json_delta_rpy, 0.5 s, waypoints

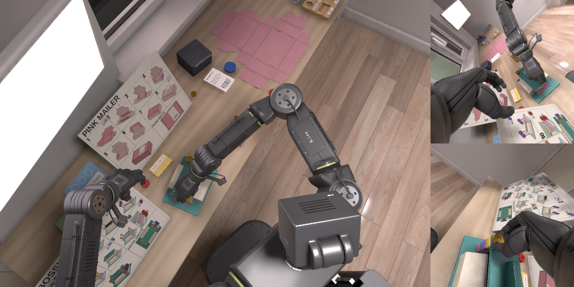R 393 84 113, -1 6 -100, -6 100 6, 15, tips 17 26 104, 14 56 105, 4 51 104, -9 36 47, -18 35 43. L 463 208 324, 0 0 -100, -35 94 1, 40, tips 12 -13 104, 20 -66 105, 6 -66 105, -8 -34 55, -18 -33 50. Base. Camera 164 183 1178, 28 -26 -92, -64 -76 2

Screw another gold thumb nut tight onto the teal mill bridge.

{"right": {"rotation": {"roll": 0.0, "pitch": 0.1, "yaw": -0.9}, "grip": 0.01, "thumb": {"thumb_x": 4.0, "thumb_y": 32.0, "thumb_z": -15.0}, "index": {"index_x": 2.9, "index_y": -22.8, "index_z": -8.5}, "middle": {"middle_x": 1.0, "middle_y": -11.0, "middle_z": -5.0}, "ring": {"ring_x": -0.5, "ring_y": -0.5, "ring_z": -0.5}, "little": {"little_x": 0.6, "little_y": -0.8, "little_z": 0.6}}, "left": {"position": {"x": -1.0, "y": -0.7, "z": 0.6}, "grip": 0.49, "thumb": {"thumb_x": 0.5, "thumb_y": 0.7, "thumb_z": 0.0}, "index": {"index_x": 0.0, "index_y": -0.1, "index_z": 0.0}, "middle": {"middle_x": 0.0, "middle_y": -0.1, "middle_z": 0.0}, "ring": {"ring_x": -0.1, "ring_y": -0.1, "ring_z": -0.2}, "little": {"little_x": 0.2, "little_y": 0.0, "little_z": 0.1}}, "base": {"forward": 0.8, "left": -0.3, "turn_left": 0.0}}
